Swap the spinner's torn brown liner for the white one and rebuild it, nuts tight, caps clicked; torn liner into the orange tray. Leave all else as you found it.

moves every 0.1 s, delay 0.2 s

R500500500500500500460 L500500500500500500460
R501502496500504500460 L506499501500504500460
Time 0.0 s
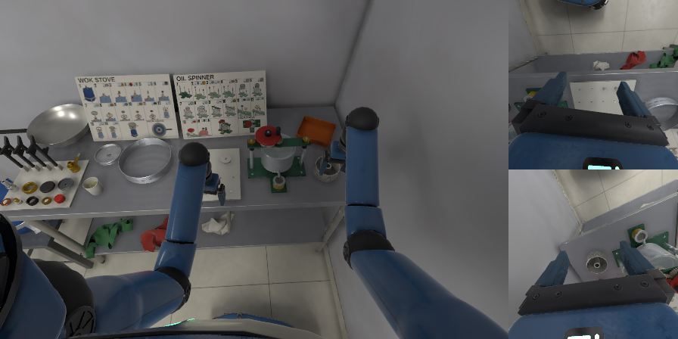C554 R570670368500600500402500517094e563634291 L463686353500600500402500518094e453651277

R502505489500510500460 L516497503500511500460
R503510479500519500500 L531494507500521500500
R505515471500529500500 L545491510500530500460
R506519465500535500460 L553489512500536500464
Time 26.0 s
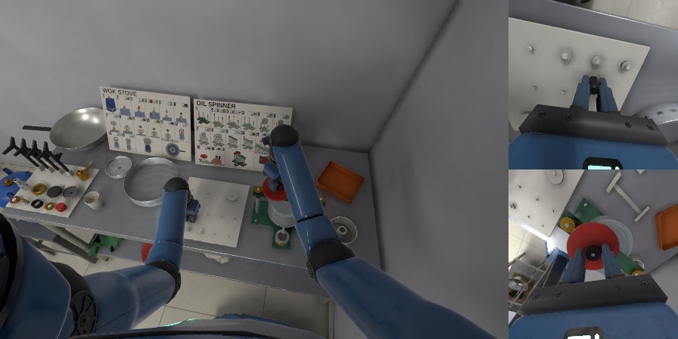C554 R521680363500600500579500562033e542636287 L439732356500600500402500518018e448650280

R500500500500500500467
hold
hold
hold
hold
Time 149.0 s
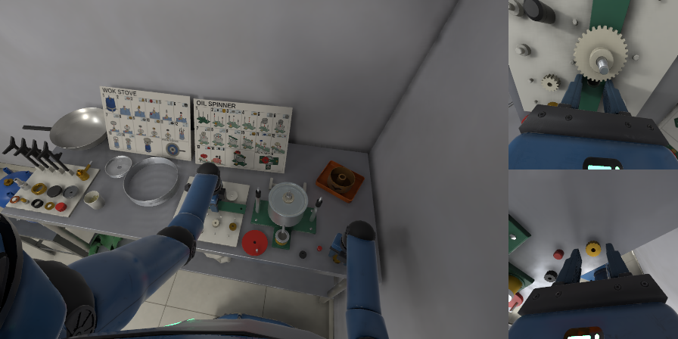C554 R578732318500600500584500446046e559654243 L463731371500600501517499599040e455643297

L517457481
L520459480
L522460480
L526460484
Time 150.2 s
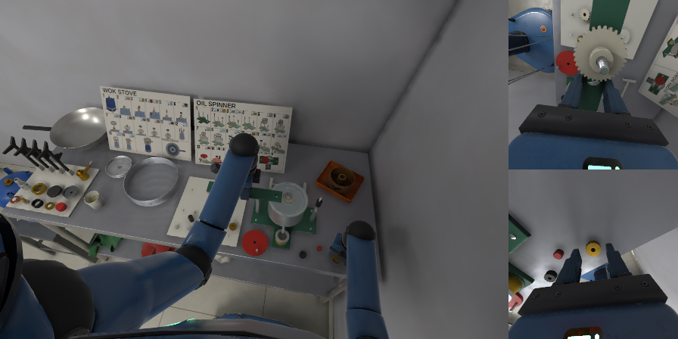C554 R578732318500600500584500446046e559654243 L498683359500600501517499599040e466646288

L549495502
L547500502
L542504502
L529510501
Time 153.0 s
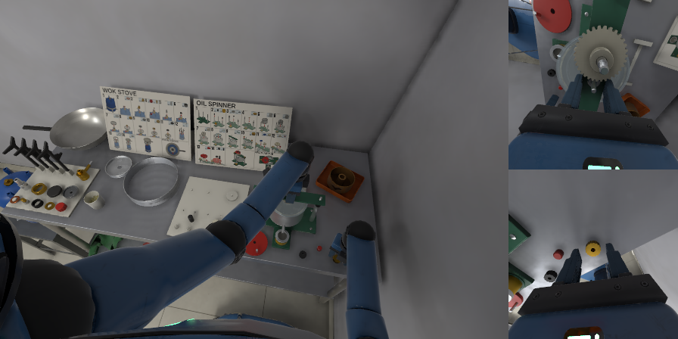C554 R578732318500600500584500446046e559654243 L534694361500600500517500598040e485635298

hold
L500500500500500500514
hold
hold
hold
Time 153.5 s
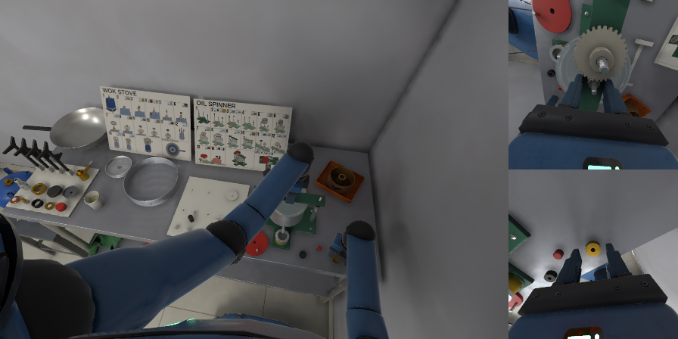C554 R578732318500600500584500446046e559654243 L534695361500600500518500598040e485635298

hold
hold
L499495499
L499486499
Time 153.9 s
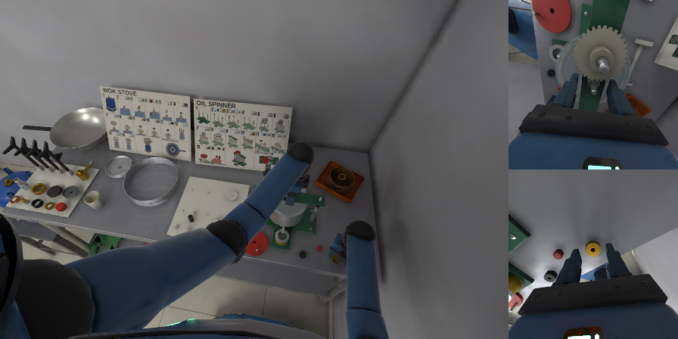C554 R578732318500600500584500446046e559654243 L534695361500600500518500598054e485635298

L498476500500497500500
L495470500500492500500
L485471501500487500500
L470477502499481500500
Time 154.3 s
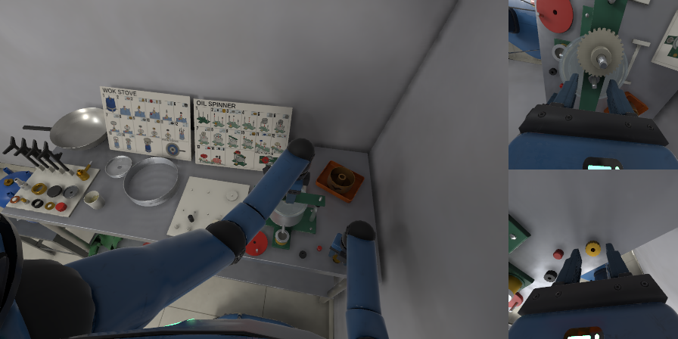C554 R578732318500600500584500446046e559654243 L534689361500600501516499599054e485635298

L458489499499476500500
L449503494500473500500
L446515490500472500500
L448523487500471501500
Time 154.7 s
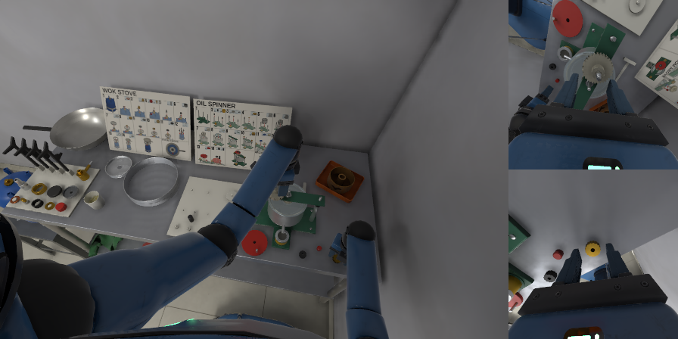C554 R578732318500600500584500446046e559654243 L522680361501600500488500599054e478639296

L453529485499471501500
L457534485499471500500
L461539486500471500500
L467545487500472501500
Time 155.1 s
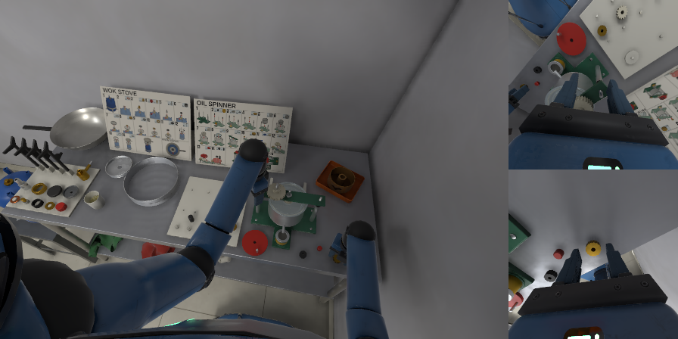C554 R578732318500600500584500446046e559654243 L499689356500600500446500584054e466647285

L475549488500472501500
L483550491500473500500
L489547495500476500500
L495539498501480500500
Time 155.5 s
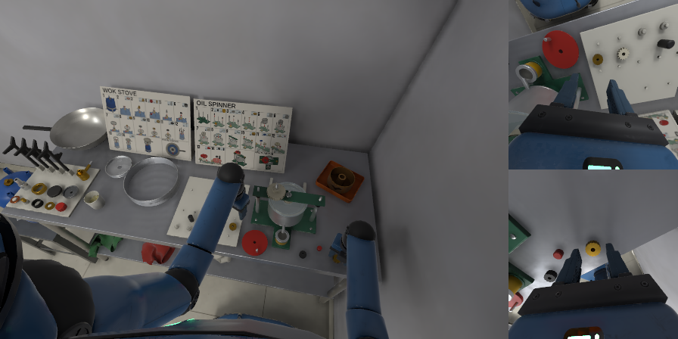C554 R578732318500600500584500446046e559654243 L484709350500600500415500552054e458651275

L498529499501485500500
L499520500500490500500
L500511500500494500500
hold
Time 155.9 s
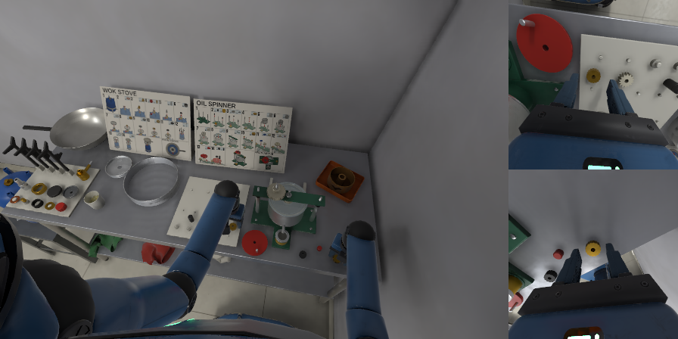C554 R578732318500600500584500446046e559654243 L481727349500600500403500523054e457651274

hold
hold
L500500500
R500503500500499500493 L500503500500500500485
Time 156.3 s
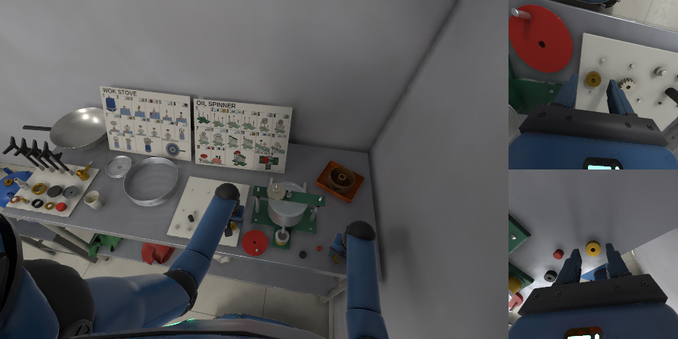C554 R578732318500600500584500446046e559654243 L481730349500600500402500518054e457651275

R500508500 L500508500
R500510500 L500510500
R500509500 L500509500
R500507500 L500507500
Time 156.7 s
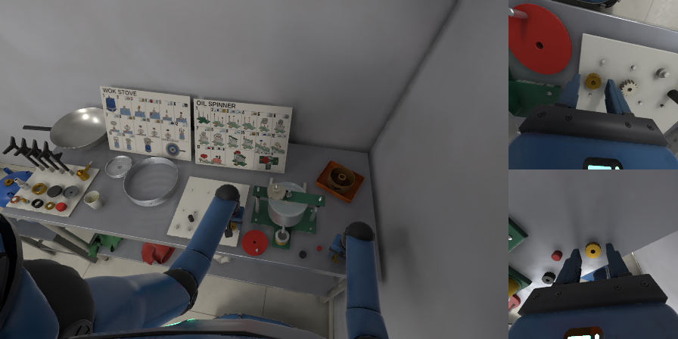C554 R578735318500600500585500447046e559654244 L481732349500600500402500518040e458651276

hold
hold
hold
hold
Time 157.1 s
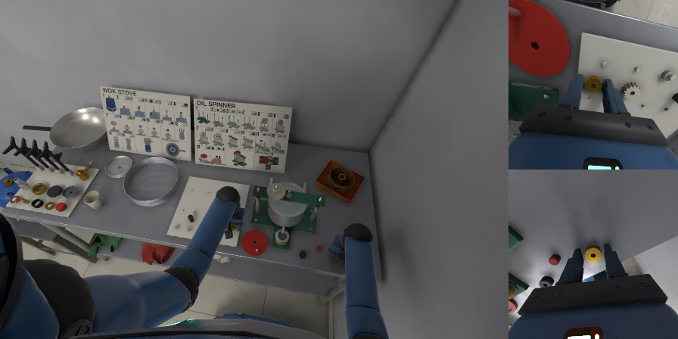C554 R578737318500600500585500447039e559653244 L481735349500600500402500518039e458651277

hold
R499500500500501500461 L500500500500500500461
hold
R500500499
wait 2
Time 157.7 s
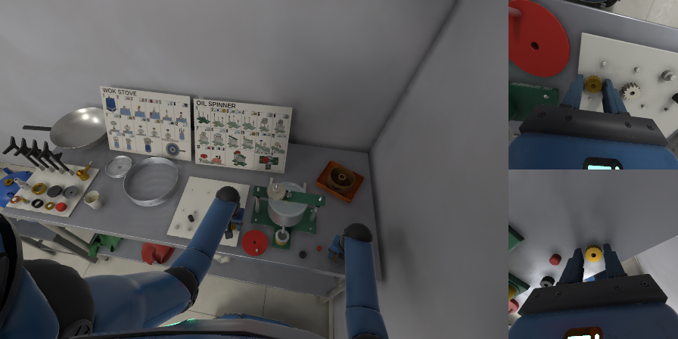C554 R578737318500600500584500446031e559653244 L481735349500600500402500518030e458651277

hold
R500495500 L500494500
R500486500 L500486500500499500500
R498476503500499500500 L500478499500491500500
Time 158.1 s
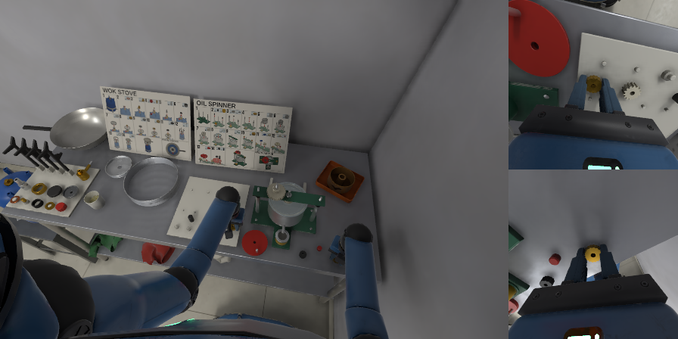C554 R578737318500600500584500446027e559654244 L481734349500600500402500518027e458651277

R495466506500498500500 L500473499500477500500
R490458512500497500500 L501469501500466500500
R486454518500496500500 L502466502500460500500
R484452523500496500500 L504465503500458500500
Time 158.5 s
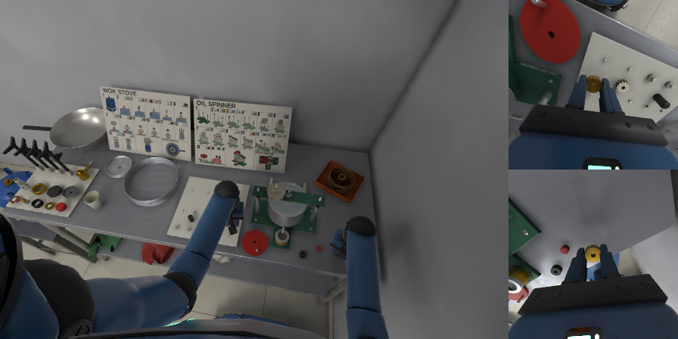C554 R577724320500600500585500448027e559654243 L481724349500600500400500493027e457652274

R483452526499497500500 L506465505499457500500
R483453528499497501500 L508466507499457500500
R483454529500496501500 L511466509500457500500
R483459532500497500500 L514467511500457500500
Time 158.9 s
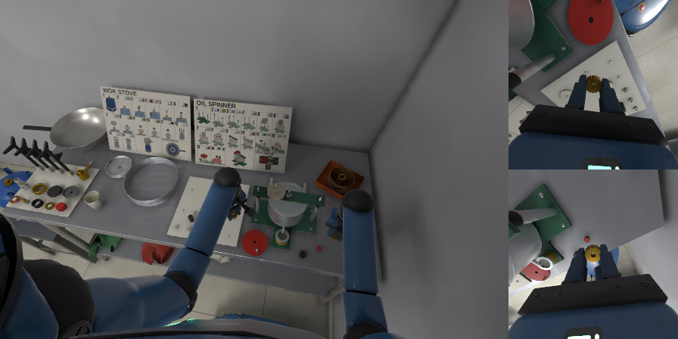C554 R569703330500600500588500453027e559653250 L483708351500600500425501434027e457651274

R485467536500497500500 L516469512500457500500
R487479537500497500500 L518472514500457500500
R490493534500497500500 L520474515500457500500
R493502528 L521479516500459500500
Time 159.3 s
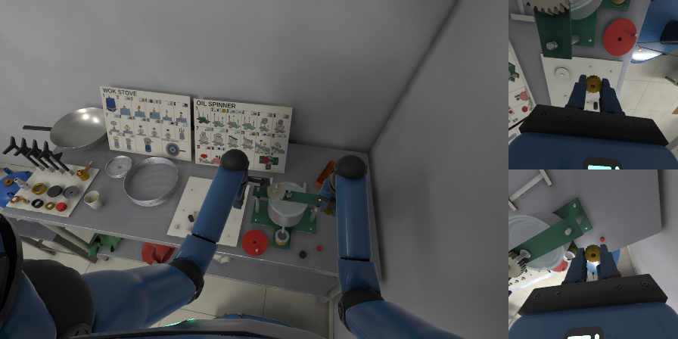C554 R563687345500600500590500457027e559649266 L490694356500600501482501402027e461649281

R496503519 L522487515500464500500
R498501510501499500500 L521494512500469500500
R499500503 L519499510500473500500
L516502508501478499500
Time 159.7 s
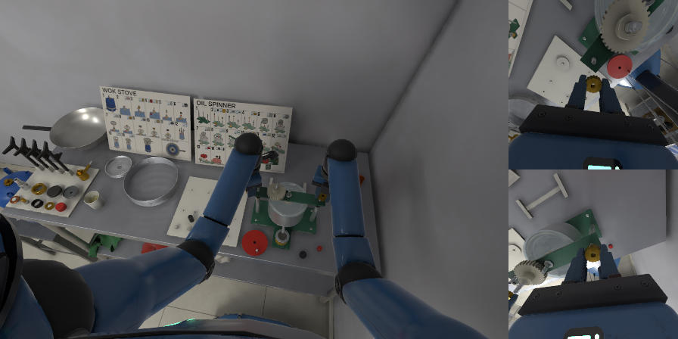C554 R560687356500600500591500459027e558643277 L499687362500600500540500408027e467645290

L511502506501484499500
L506501503500491500500
L502500501500497500500
hold
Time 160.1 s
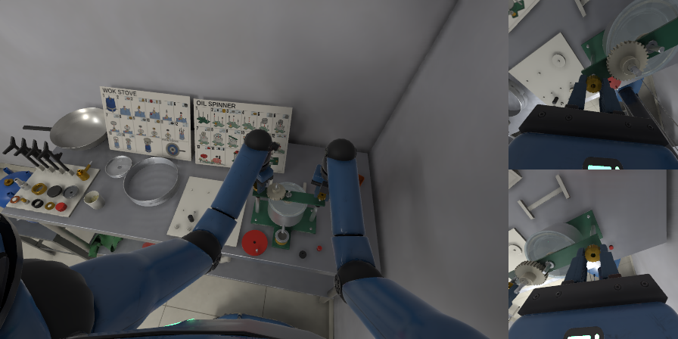C554 R559687356500600500592500460027e558643278 L505688366500600500565500424027e470642295

hold
hold
R500501499 L500501499
R500503499 L500503500
R500505500 L500504500
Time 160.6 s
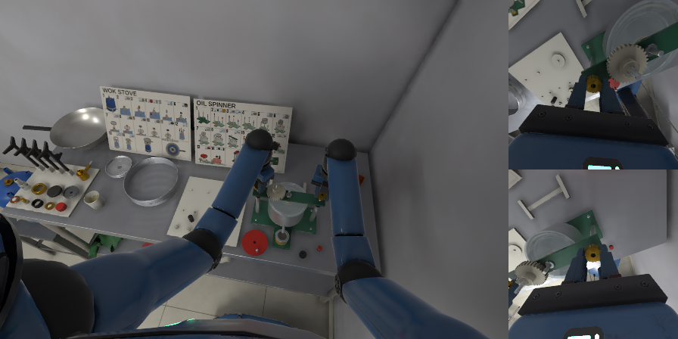C554 R560687356500600500592500460027e558643278 L506688366500600500566500425027e471642295

R500505500 L500504500
R500505500 L500505499
R500505500 L500505499
R500505499 L500505500
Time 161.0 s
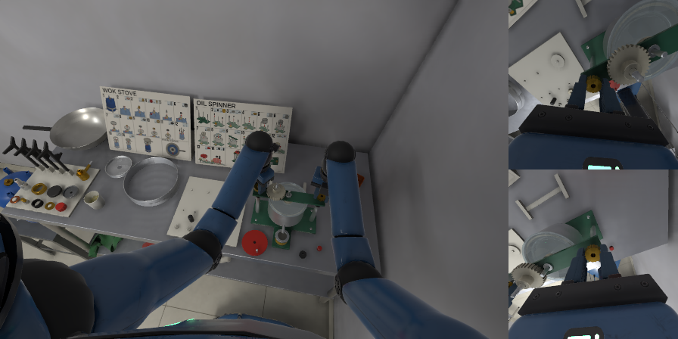C554 R560690356500600500592500460027e558643277 L506690366500600500566500425027e471642295

R500504499 L500504500
R500503500 L500503500
hold
R500501500
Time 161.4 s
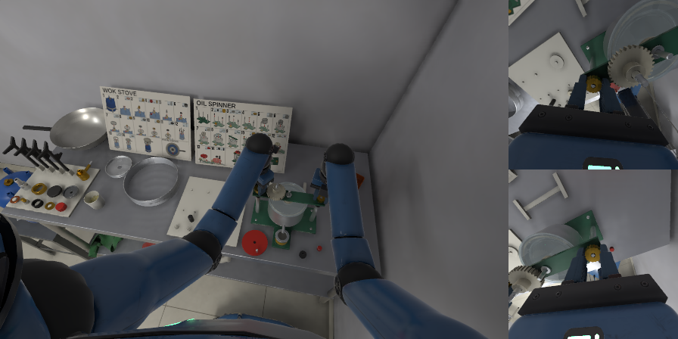C554 R560692356500600500592500460027e558644277 L506692366500600500566500425027e471642294

hold
hold
R500501500500524500500 L500500500500523500500
R500501500500547500500 L501500500500547500500
R500501500500554500500 L501500500500554500500
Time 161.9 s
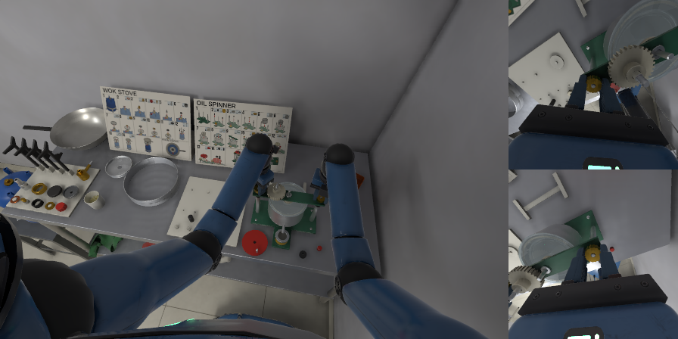C554 R560692356500600500589500455027e558644277 L506692366500600500562500422027e471642295

R500501500500555500500 L501500499500554500500
R500501500500556500500 L501500499500554500500
R500501500500556500500 L501500499500555500500
R500501500501555500500 L501500499500555500500
